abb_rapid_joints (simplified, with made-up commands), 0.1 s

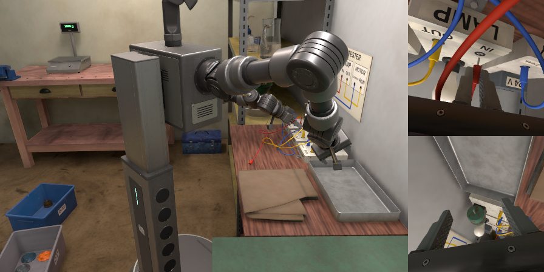R joints 32 115 -87 133 13 -10 31, 341 -527 155, 73 12 -67, -61 55 -57, 77. L joints 54 -5 -74 73 -16 -55 71, 631 -180 78, 69 -41 -59, 51 86 0, 11. Torso joints 755. Base. Camera -604 -981 672, 57 71 -41, 77 -63 -3
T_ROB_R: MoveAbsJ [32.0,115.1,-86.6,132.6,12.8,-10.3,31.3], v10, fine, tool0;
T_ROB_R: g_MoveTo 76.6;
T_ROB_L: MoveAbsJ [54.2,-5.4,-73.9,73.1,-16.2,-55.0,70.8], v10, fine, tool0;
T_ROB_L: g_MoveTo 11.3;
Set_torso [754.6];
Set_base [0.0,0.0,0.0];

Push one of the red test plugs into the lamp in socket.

T_ROB_L: MoveAbsJ [53.9,-5.4,-74.8,72.7,-15.1,-54.4,70.5], v40, fine, tool0;
T_ROB_L: g_MoveTo 0.3;
